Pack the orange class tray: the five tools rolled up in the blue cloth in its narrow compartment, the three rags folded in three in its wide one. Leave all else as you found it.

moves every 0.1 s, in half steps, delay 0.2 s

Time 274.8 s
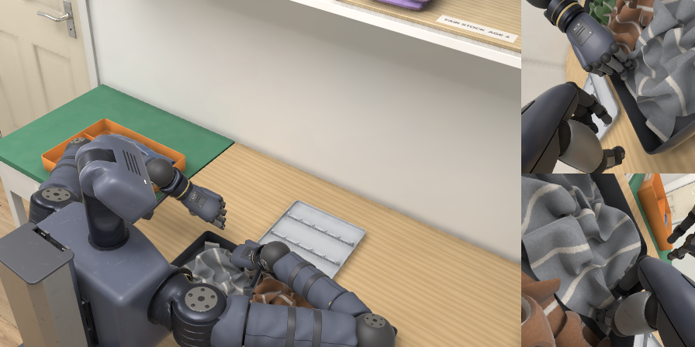C538 R508790511520592534416498554000t514537625i517551625m506544565r491540558l479540552e566732421 L482770537527587542417500555020t515477625i515429625m506457574r490460566l478461559e388746576

R502486499
R500480500t504527488i505474487r499501499l500501499
R500478500t503519493i503482492m500501499r500501499l500501499
R500480500t503518494i503483493
R503480501r500502499
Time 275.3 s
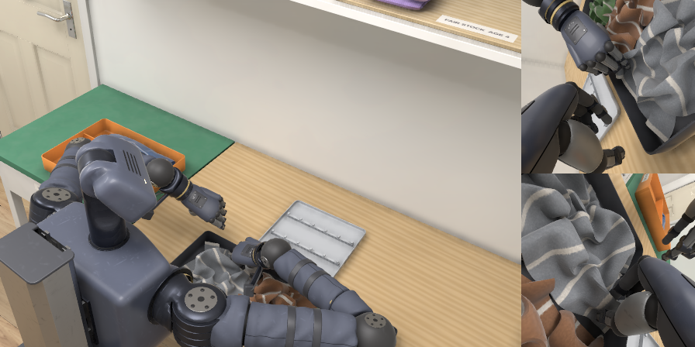C538 R508787511520592534416498554000t514537625i517551625m506545563r490542556l478541551e566731420 L482770537527587542417500555020t515477625i515429625m506457574r490460566l478461559e388746576

R506478498
R511476498t503519493
R512478497m500499501
R512478497
R512476497
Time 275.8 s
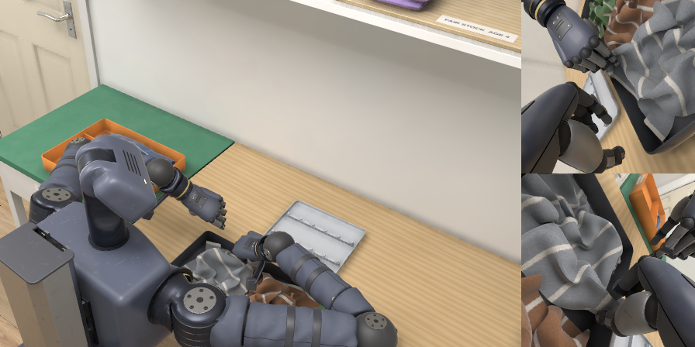C538 R509781511520592534416498554000t514536625i517550625m506546562r490543555l478542550e566729419 L482770537527587542417500555020t515477625i515429625m506457574r490460566l478461559e388746576

R511478498
R506488498e498488497
hold
hold
hold
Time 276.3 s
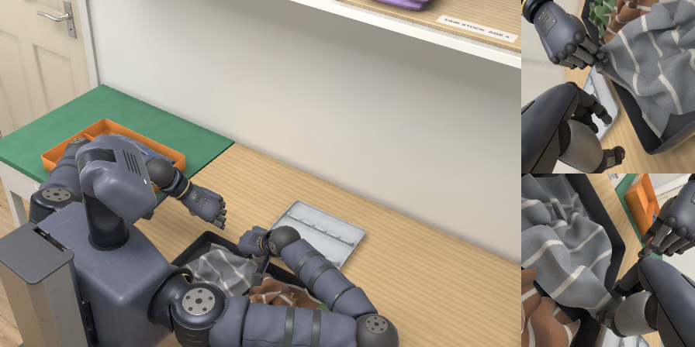C538 R512777510520592534416498554000t514536625i517550625m506545563r490543555l478542550e565726416 L482770537527587542417500555020t515477625i515429625m506457574r490460566l478461559e388746576

L499502498
L503514493
L508524490
L510530486
L510530486
L510530486
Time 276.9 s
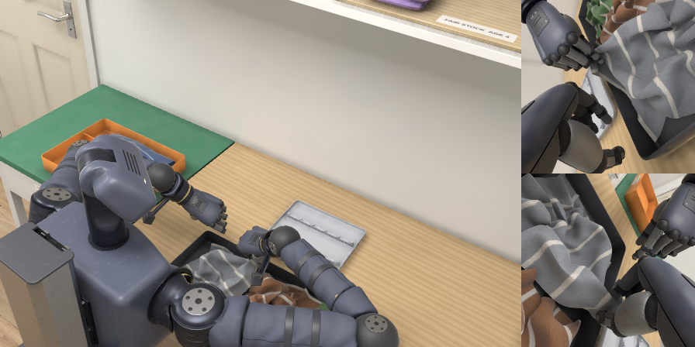C538 R512777510520592534416498554000t514536625i517550625m506545563r490543555l478542550e565726416 L483773535527587542417500555020t515477625i515429625m506457574r490460566l478461559e389748576

L508530487
L505528489
L501526494
L498524497
L498526497
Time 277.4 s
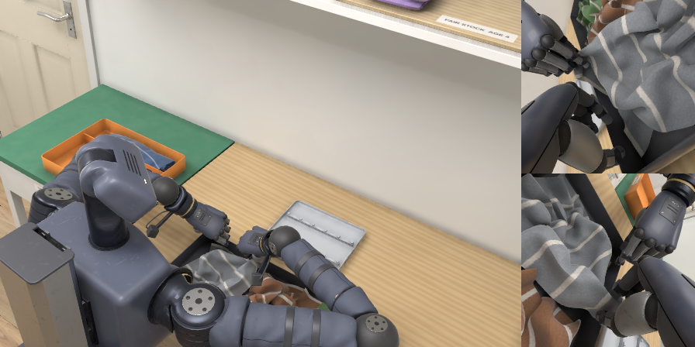C538 R512777510520592534416498554000t514536625i517550625m506545563r490543555l478542550e565726416 L485782532527587542417500555020t515477625i515429625m506457574r490460566l478461559e392754574

L498526497
L499526498
L499524498
L501522497
L499514498
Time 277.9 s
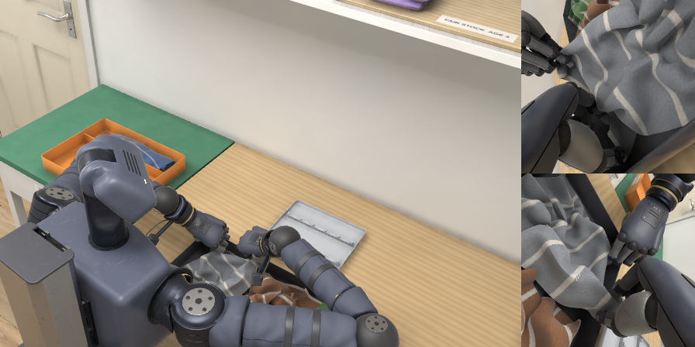C538 R512777510520592534416498554000t514536625i517550625m506545563r490543555l478542550e565726416 L485789531527587542417500555020t515477625i515429625m506457574r490460566l478461559e390758573

hold
L500502500
Lt501501500
L500504500i500499500
hold
L500506500
Lt502501500
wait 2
L498506501t501495500i500504500
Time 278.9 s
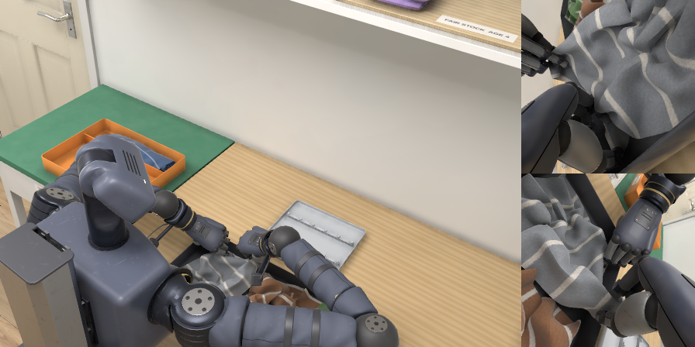C538 R512777510520592534416498554000t514536625i517550625m506545563r490543555l478542550e565726416 L485791531528586542417500555020t514478624i515429625m506457574r490460566l478461559e389760572

hold
L497506502
Lt502495500i501506500
L498506504t502495500
L498506504t501495500i501506500
L495506503t501495500i501507500
Lt501495500i501508500
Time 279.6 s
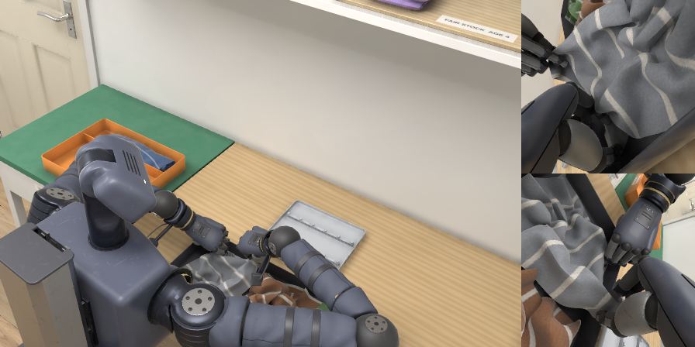C538 R512777510520592534416498554000t514536625i517550625m506545563r490543555l478542550e565726416 L485791531528586542417500555014t514473624i514431626m506457574r490460566l478461559e389760572

Lt501496500i501509499
L496508505t501496500i502511499
Lt500496500i501511499
L495508503t500496500i501510499
Lt500495500i502511499
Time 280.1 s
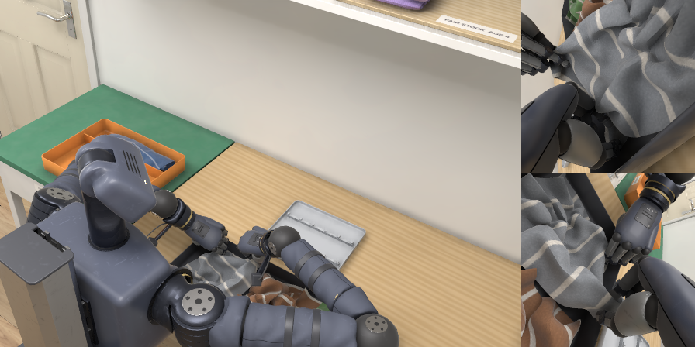C538 R512777510520592534416498554000t514536625i517550625m506545563r490543555l478542550e565726416 L485790531529586542417501555006t515467624i515435627m506457574r490460566l478461559e388760572

Lt501495500i502512498
Lt500495500i502512498
Lt500495500i502512497
Lt500494500
Lt500493500
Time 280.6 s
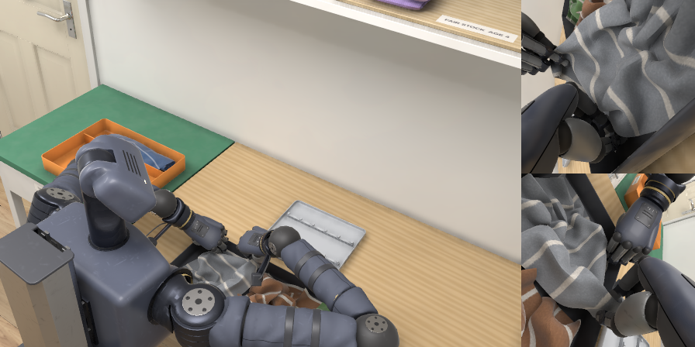C538 R512777510520592534416498554000t514536625i517550625m506545563r490543555l478542550e565726416 L484790531529586542417501555000t515461625i516443627m506457574r490460566l478461559e387760572

hold
Lt501492497i501509497
Lt503478491i504523490m500500497r500500497l501500498
Lt505467484i507533482
Lt505465483i507536480m500500497r500500497l501500497
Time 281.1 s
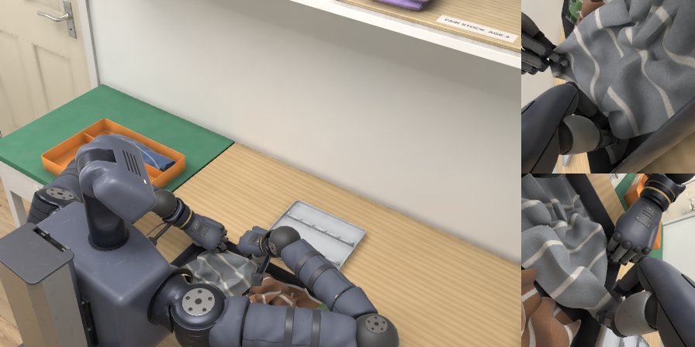C538 R512777510520592534416498554000t514536625i517550625m506545563r490543555l478542550e565726416 L484790532528586542417501555000t514458626i516447626m506457574r490460566l478461559e387760572

Lt506467483m500500497r500500497
L497500502m500500497r500500497l500500498
L497494502m500500497r500500497l500500498e503486505
L499488503m500500497r500500497l500500498
L501482502t509471486i506530483m501500497l500499498
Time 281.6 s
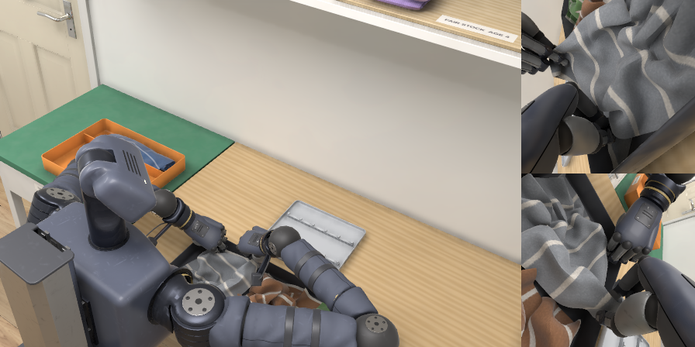C538 R512777510520592534416498554000t514536625i517550625m506545563r490543555l478542550e565726416 L484790532528587542417500555000t510454624i517449625m506456570r490460562l479460556e387760572

L500482500t510472486i505525484m501500497r500499497l500499498
L500482500i504520486m500500497l500499498
L499478503i504519487m500500497l500499498
L498476504t507509503i498488505m500501498r500498500l500499500
L498474504m500502501r500499504l501501503
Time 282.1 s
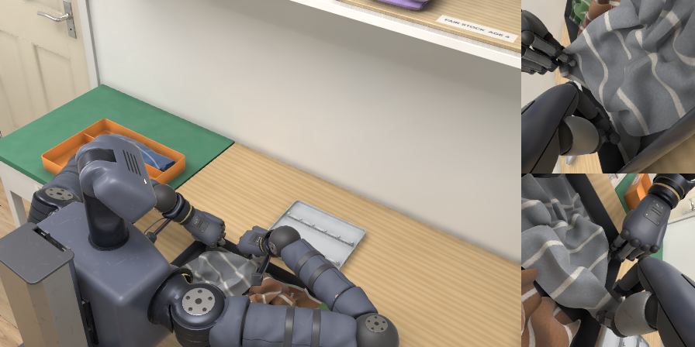C538 R512777510520592534416498554000t514536625i517550625m506545563r490543555l478542550e565726416 L484786532528587542417500555000t508448621i519462621m506454567r490459558l478459553e388756573

L497472502m500502504r500500506l501502505
L497474502t507506503m500502506r500501506l501502505
L498476504t506506503r500501504l500501504
L499484503i500492503m500500504r500501503
Ll500500502
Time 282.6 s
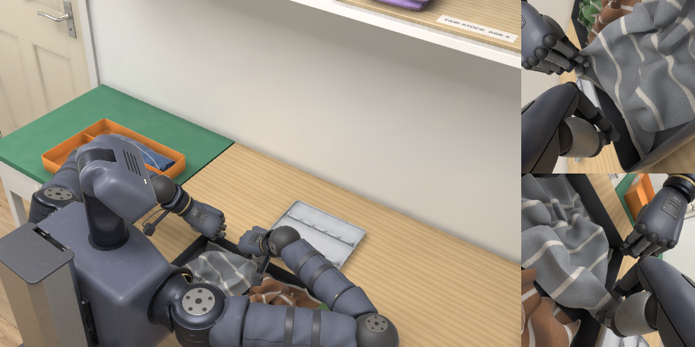C538 R512777510520592534416498554000t514536625i517550625m506545563r490543555l478542550e565726416 L483779533527587542417500555000t508452622i518457623m506456570r490459563l479461556e389752575

Lt506505502
hold
Lt505505502
Li501493503
hold
Lt504506501
hold
Li500494502
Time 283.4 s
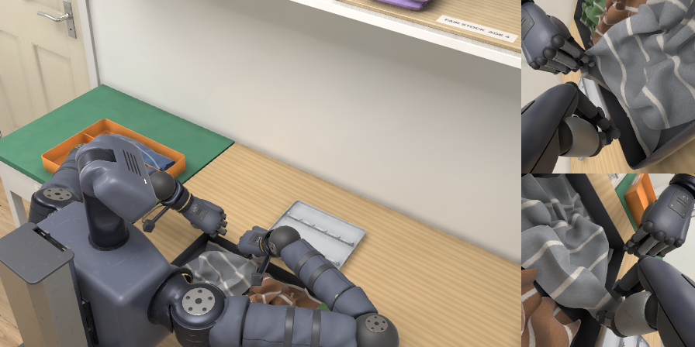C538 R512777510520592534416498554000t514536625i517550625m506545563r490543555l478542550e565726416 L483777533527587542417500555000t508452623i520455624m506456574r490460566l479461559e389751575

hold
Lt503503502i501495502
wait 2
Lt502504502i500494502
Lt502503501i500495501
Li500497501
Lt502498499i501502499m500500499r500500499l500500499
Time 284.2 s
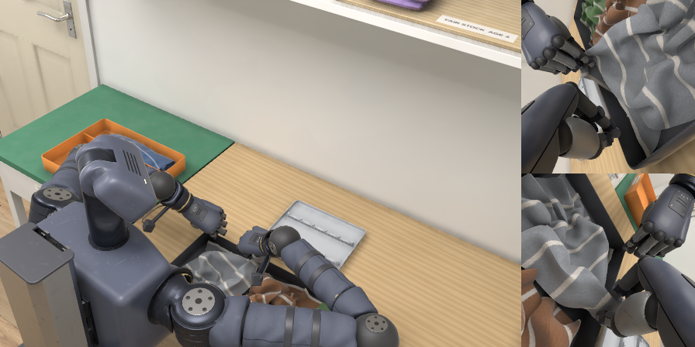C538 R512777510520592534416498554000t514536625i517550625m506545563r490543555l478542550e565726416 L483777533527587542417500555000t509454623i520453625m506456574r490460566l479461559e389751575

L499504498t502501500i501500500
R500504500 L501512497499502498500t502511501i499490501
R498506501 L501518497t501522502i498479502m500500501r500500501l500500501
R498506501 L501520497499502498500t502523501i497477501
R498504501 L502520496498502497500
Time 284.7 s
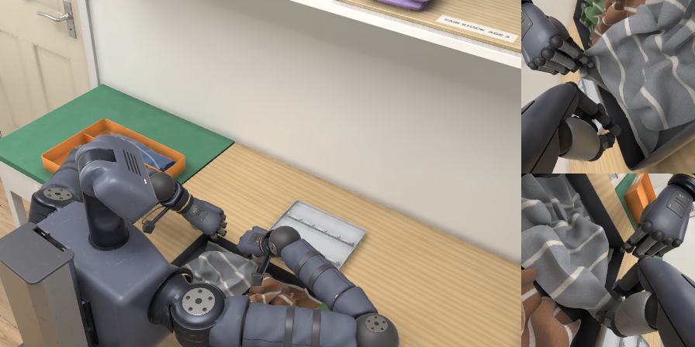C538 R512777510520592534416498554000t514536625i517550625m506545563r490543555l478542550e565726416 L483778533528587541417501556000t510458623i521449625m506456573r491460565l479461559e389752575

R498504501 L502518496t502507500i498493499
R498504501 L501518497499500498500t502502500i498498499
R500504500 L501518497
R500504500 L501520497
R498504501 L501518497t501500500i499500500
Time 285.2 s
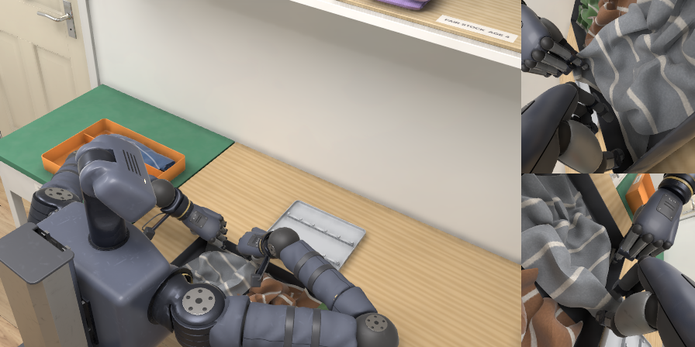C538 R511778511520592534416498554000t514536625i517550625m506545563r490543555l478542550e565727416 L484784532530587540418503557024t513480624i517427626m506456574r491460566l478461560e387756574

L499516498
R498502501 L499518498t501499500i498501500
L501518497i499501500
R498502501 L501518497
R500502500 L499514498t501500500
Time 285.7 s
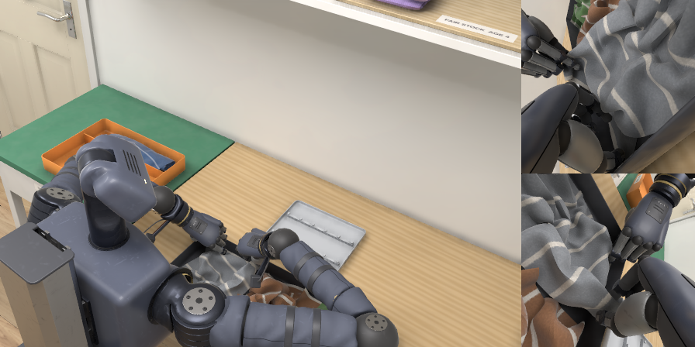C538 R511779511520592534416498554000t514536625i517550625m506545563r490543555l478542550e565727417 L484789532530587540418503557024t514480624i516426626m506456574r491460566l479461560e386759572

hold
hold
L500506500i500502500
L502506499t503496501i500506500
R500500500 L503506498
L504506499t503495500i500506500
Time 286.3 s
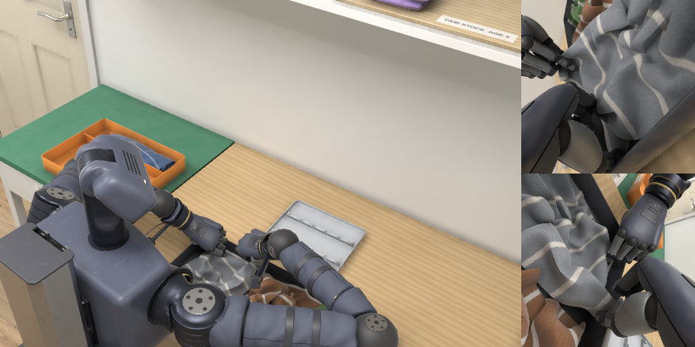C538 R511780511520592534416498554000t514536625i517550625m506545563r490543555l478542550e565727417 L484791531531586540418503557023t512479624i515427626m506456574r491460566l479461560e386760572

L504506499t503492500i500507500
L504506499t503492500i500507500
L504506499t503493500i501507500
L504506499t503493499i501508499
L504508499t503493499i501509499
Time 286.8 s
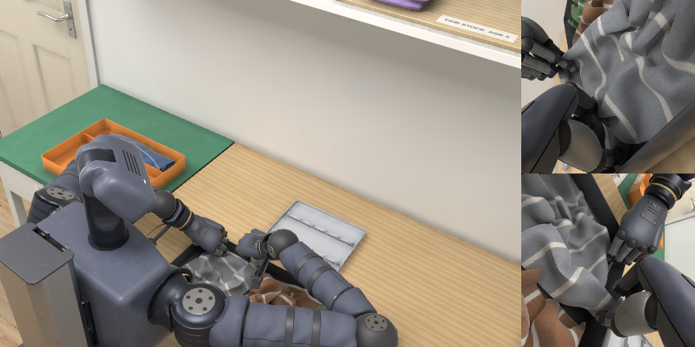C538 R511780511520592534416498554000t514536625i517550625m506545563r490543555l478542550e565727417 L485791530531586540418503557015t512475625i515434626m506456574r491460566l479461560e387760572

L504508499i501508499
L503508498t502496500i501507499
L502508499t501496500i501508499
L502508499t501496500
Lt501495500i501507499
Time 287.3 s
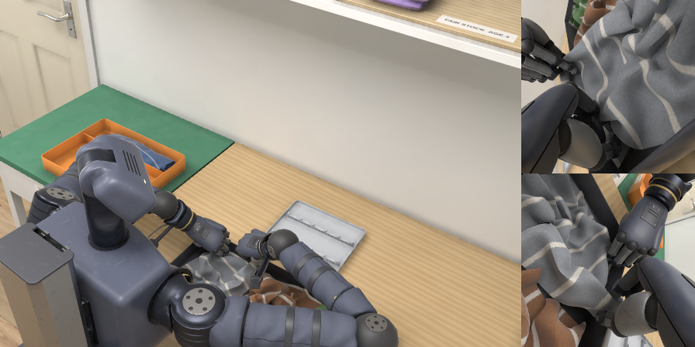C538 R511780511520592534416498554000t514536625i517550625m506545563r490543555l478542550e565727417 L486791529531586540418504557005t514468624i516442626m506456574r491460566l479461560e389761572

Lt501495500i501507499
Lt501495500i501507499
Lt501494500i501507498
Lt501493500i501507498
Lt502493500
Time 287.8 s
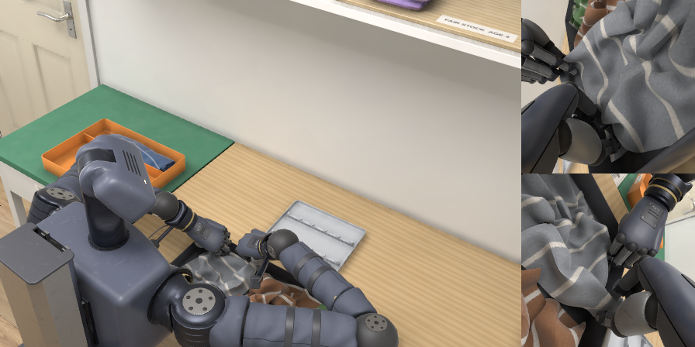C538 R511780511520592534416498554000t514536625i517550625m506545563r490543555l478542550e565727417 L487791529531586540418504557000t514464625i516446626m506456574r491460566l479461560e390761572

Lt503491497i501508497
Lt505479491i504520491m500500498r500499498l500500498
Lt506468484i506530483m500500497r500500497l501500497
Lt507465483i507530481m500500497
Lt508467484m500500497r500500497l501499497
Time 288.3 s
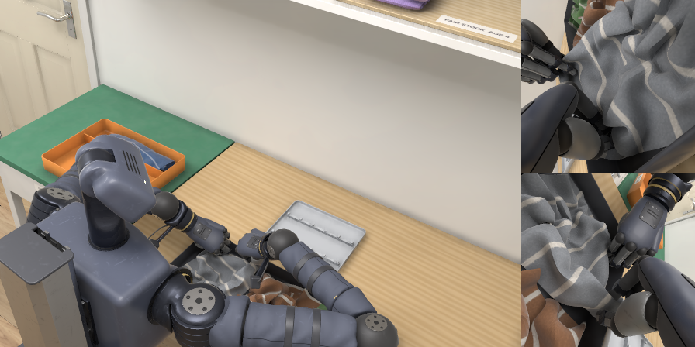C538 R511780511520592534416498554000t514536625i517550625m506545563r490543555l478542550e565727417 L487791529531586540418503557000t512461625i517453624m506456574r491460566l478461559e390761572

Lt510475487i504521486m500500497r500500497
Lt509480490i503515490m500500497l500500498
Lm500500497r499500497l500500498
Lt510481490i504515489m500500497l500500498
hold
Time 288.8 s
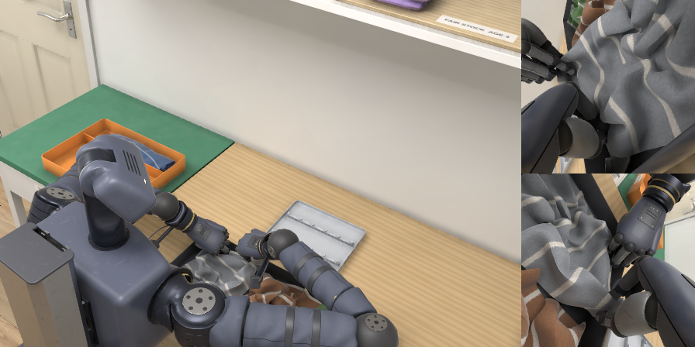C538 R511780511520592534416498554000t514536625i517550625m506545563r490543555l478542550e565727417 L486791529530587540418503557000t508447619i520466618m506455570r491460561l479460555e390762571

L501496502t509487493i502510493r500500499
R502500499 L499490503t507506502i498489504m500501501r500500502l500500502
R502498499 L499484503499502498500t503526505i496472507m500500502r500500504l500501503
R502498499 L500484500t504525505i496465507m500502505
R503498498 L500484500t504526504i496469506m500501505l500500502
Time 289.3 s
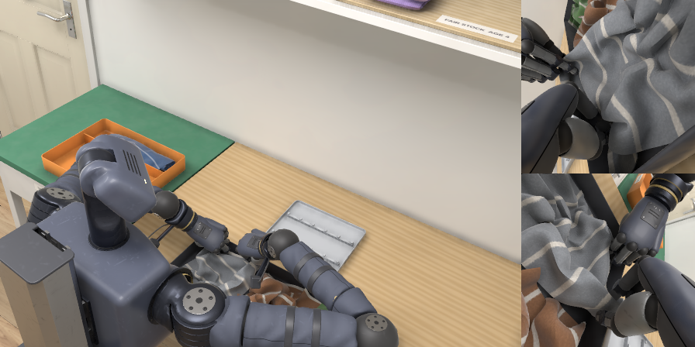C538 R511780511520592534416498554000t514536625i517550625m506545563r490543555l478542550e565727417 L486790530530587540418503557000t509449619i519464619m506455568r490460560l478460554e390761572

L500482500t506518503i498478503m500501504r500500502l501500502
R507498495 L499482503499500498500r500500502
R514494493 L499484503r500500502l500500502
R518494490 L499486503r500500502l500500502
R518494490 L499486503
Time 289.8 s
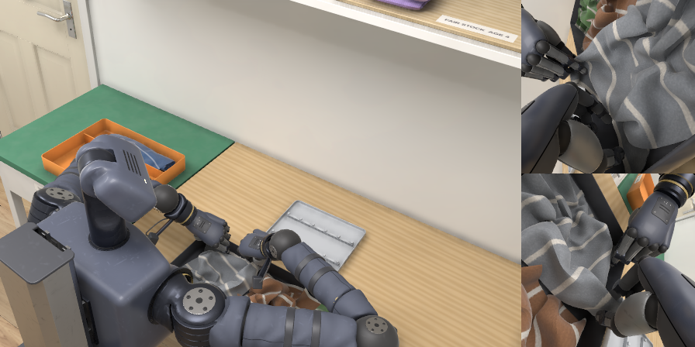C538 R513779510520592534416498554000t514536625i517550625m506545563r490543555l478542550e565727415 L486786530532587539418504557022t514479625i515428626m506456574r490460564l479461558e390758573

R520494491 L499486503
R520494491 L499486503
R520496491 L501486504
R519494489 L501486504
R514496493 L499490503
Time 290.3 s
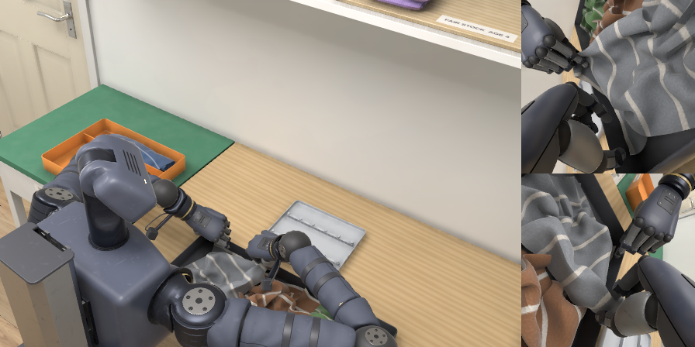C538 R518777507519592534416498554000t514536625i517550625m506545563r490543555l478542550e564727409 L486782531532587539418504557023t515480625i515427626m506456574r490460566l478461559e390756574

hold
R500500500
L500500500
hold
L500508500
R498502501 L502520499501500502500
R497502502 L502526499
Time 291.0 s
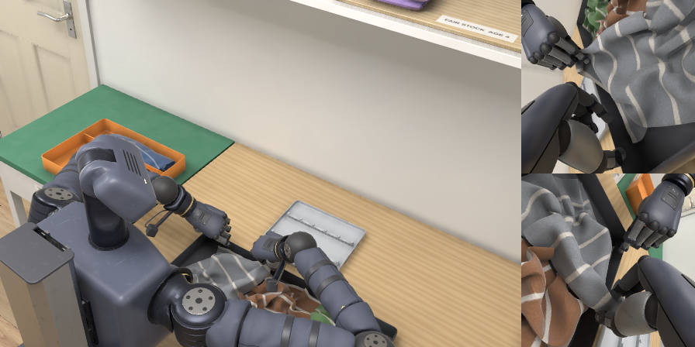C538 R520777506520592534416498554000t514536625i517550625m506545563r490543555l478542550e563727406 L486780531532587539418504557023t515480625i515427626m506456574r490460566l478461559e390755574

R497502502 L502528499
R497502502 L502526499
L499522498
R498502501 L499518498e499502498
R498502501 L500516500
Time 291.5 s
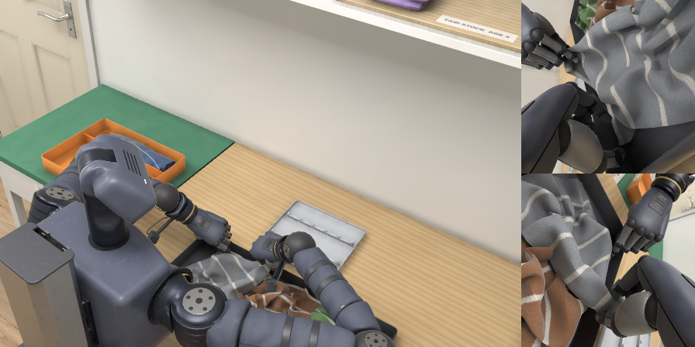C538 R520777507520592534416498554000t514536625i517550625m506545563r490543555l478542550e564727407 L487786531531587539418504557023t515480625i515427626m506456574r490460566l478461559e389758573

L503516501
R497500502 L502516499501498502500
L499512498
R500502500 L500510500500500500500t502500500
Lt504500500
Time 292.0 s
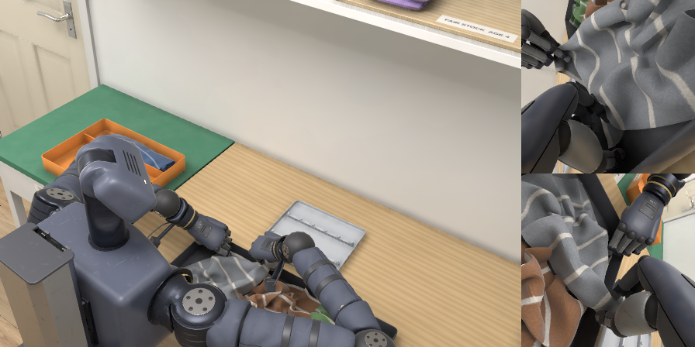C538 R519778507520592534416498554000t514536625i517550625m506545563r490543555l478542550e564727408 L487791531531587540418503557023t513480625i515427626m506456574r490460566l478461559e389760572

hold
L499508503t505499500
L498508501499498503500i500500499
L500508500502496506500t506499500
L499508498503496508500t506499500
Lt507499500
